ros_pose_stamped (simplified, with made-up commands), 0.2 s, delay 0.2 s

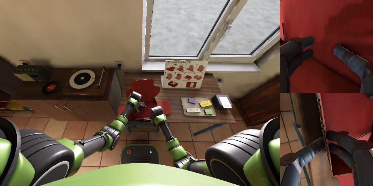R 401 -113 45, 46 2 -89, 89 5 46, 0, tips 0 -7 145, 12 7 146, -12 8 146. L 505 -15 26, 12 -48 -87, -22 84 -50, 31, tips 0 21 143, 12 -27 147, -12 -28 147. Base. Head 0 58. Camera 99 0 946, 53 0 -85, 0 -100 0
right_pose: {position: {x: 0.4007, y: -0.1128, z: 0.0445}, orientation: {x: 0.668, y: 0.706, z: 0.169, w: 0.163}}
right_gripper: {position: 0.0000}
right_thumb: {thumb_x: 0.0000, thumb_y: -0.0067, thumb_z: 0.1446}
right_index: {index_x: 0.0115, index_y: 0.0069, index_z: 0.1462}
right_middle: {middle_x: -0.0115, middle_y: 0.0080, middle_z: 0.1463}
left_pose: {position: {x: 0.5053, y: -0.0148, z: 0.0259}, orientation: {x: -0.122, y: 0.959, z: -0.254, w: 0.033}}
left_gripper: {position: 0.0312}
left_thumb: {thumb_x: 0.0000, thumb_y: 0.0206, thumb_z: 0.1427}
left_index: {index_x: 0.0115, index_y: -0.0275, index_z: 0.1470}
left_middle: {middle_x: -0.0115, middle_y: -0.0279, middle_z: 0.1468}
base: {forward: 0.0000, left: 0.0000, turn_left: 0.000}
head: {pan: 0.000, tilt: 1.011}

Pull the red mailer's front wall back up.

right_pose: {position: {x: 0.4127, y: -0.1108, z: 0.0480}, orientation: {x: 0.669, y: 0.702, z: 0.178, w: 0.169}}
right_thumb: {thumb_x: 0.0000, thumb_y: 0.0117, thumb_z: 0.1348}
right_index: {index_x: 0.0115, index_y: -0.0088, index_z: 0.1389}
right_middle: {middle_x: -0.0115, middle_y: -0.0107, middle_z: 0.1365}
left_pose: {position: {x: 0.5046, y: -0.0159, z: 0.0191}, orientation: {x: -0.123, y: 0.958, z: -0.256, w: 0.032}}
left_gripper: {position: 0.0476}
left_thumb: {thumb_x: 0.0000, thumb_y: 0.0371, thumb_z: 0.1473}
left_index: {index_x: 0.0115, index_y: -0.0282, index_z: 0.1472}
left_middle: {middle_x: -0.0115, middle_y: -0.0284, middle_z: 0.1470}
base: {forward: -0.0001, left: -0.0001, turn_left: 0.000}
